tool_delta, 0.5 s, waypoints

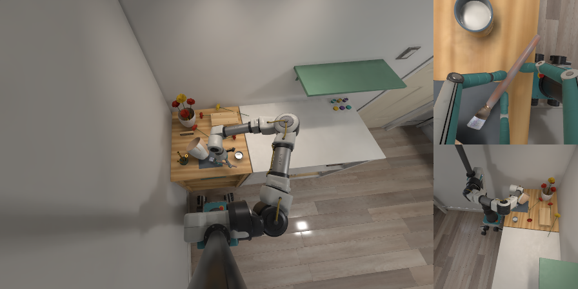R 66 986 311, 27 96 -6, -34 3 -94, 35, tips 0 -4 198, 26 16 199, -34 16 200. Base. Camera 1853, 0 91 42, 100 0 0

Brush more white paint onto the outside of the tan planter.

R508474479505504483502t500518492i499484498m498490499 B500500500
